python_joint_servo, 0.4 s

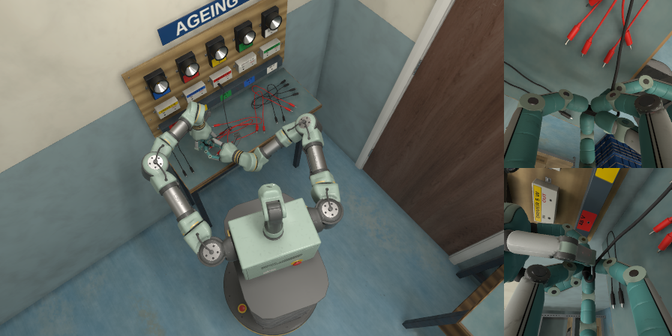R joints 95 15 -118 115 5 -66 -35, 560 120 935, 72 67 -17, -26 4 -96, 13, tips 0 -15 146, 12 8 146, -13 8 147. L joints 108 22 -107 76 -103 101 -81, 580 135 927, 0 0 -100, -18 -98 0, 9, tips 0 13 132, 10 -3 132, -11 -8 133. Torso joints 261. Base. Camera -287 135 2298, 44 -11 -89, -31 -95 -3
right.servo_j([1.656, 0.269, -2.059, 2.009, 0.082, -1.160, -0.607])
right.gripper.move(0.013)
right.move_thumb(0.000, -0.015, 0.146)
right.move_index(0.012, 0.008, 0.146)
right.move_middle(-0.013, 0.008, 0.147)
left.servo_j([1.885, 0.391, -1.876, 1.328, -1.796, 1.768, -1.418])
left.gripper.move(0.009)
left.move_thumb(0.000, 0.013, 0.132)
left.move_index(0.010, -0.003, 0.132)
left.move_middle(-0.011, -0.008, 0.133)
torso.move(0.261)
base.move(0.000, 0.000, 0.000)

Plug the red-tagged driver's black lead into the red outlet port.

right.servo_j([1.658, 0.265, -2.058, 2.006, 0.085, -1.157, -0.608])
right.gripper.move(0.009)
right.move_thumb(0.000, -0.010, 0.146)
right.move_index(0.010, 0.005, 0.147)
right.move_middle(-0.010, 0.005, 0.147)
left.servo_j([1.885, 0.391, -1.876, 1.331, -1.798, 1.767, -1.416])
left.gripper.move(0.000)
left.move_thumb(0.000, 0.009, 0.129)
left.move_index(0.005, -0.003, 0.129)
left.move_middle(-0.004, -0.003, 0.129)
